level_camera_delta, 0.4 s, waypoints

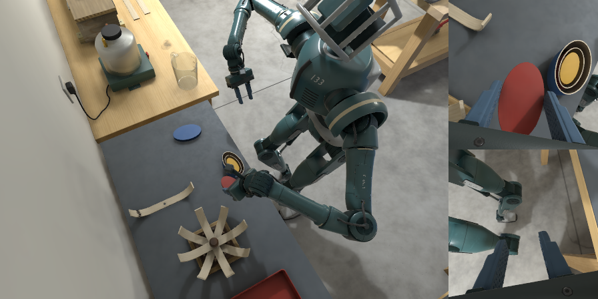R 80 1017 855, 29 83 -49, -85 -1 -52, 40. L 15 977 431, -39 84 37, 69 0 72, 55. Base. Camera 1093, -1 86 51, 100 1 0

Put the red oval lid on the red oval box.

R500500500 L471523547500529501496 B500500500
